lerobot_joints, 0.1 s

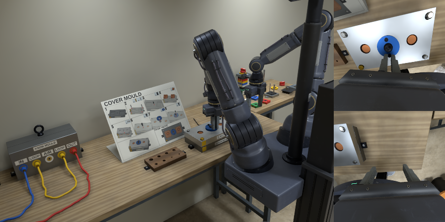R joints -21 10 -2 127 -24 53 34, 319 -158 134, 0 0 -100, 1 -100 0, 77. L joints -23 27 3 121 -28 45 32, 350 85 86, 0 0 -100, -27 -96 0, 9. Torso joints 526. Base. Camera -566 901 732, 78 -47 -41, -54 -84 -7
{"right_j1.pos": -20.6, "right_j2.pos": 9.6, "right_j3.pos": -2.4, "right_j4.pos": 126.8, "right_j5.pos": -23.6, "right_j6.pos": 52.6, "right_j7.pos": 33.5, "right_grip.pos": 70, "left_j1.pos": -23.0, "left_j2.pos": 26.9, "left_j3.pos": 3.0, "left_j4.pos": 120.8, "left_j5.pos": -28.1, "left_j6.pos": 44.9, "left_j7.pos": 32.1, "left_grip.pos": 8, "t1.pos": 525.9, "forward.pos": 0.0, "left.pos": 0.0, "turn_left.pos": 0.0}

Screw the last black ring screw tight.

{"right_j1.pos": -20.6, "right_j2.pos": 9.6, "right_j3.pos": -2.4, "right_j4.pos": 126.8, "right_j5.pos": -23.7, "right_j6.pos": 52.6, "right_j7.pos": 33.5, "right_grip.pos": 70, "left_j1.pos": -17.7, "left_j2.pos": 26.9, "left_j3.pos": 8.7, "left_j4.pos": 120.7, "left_j5.pos": -31.2, "left_j6.pos": 46.2, "left_j7.pos": 8.4, "left_grip.pos": 17, "t1.pos": 526.0, "forward.pos": 0.0, "left.pos": 0.2, "turn_left.pos": 0.0}
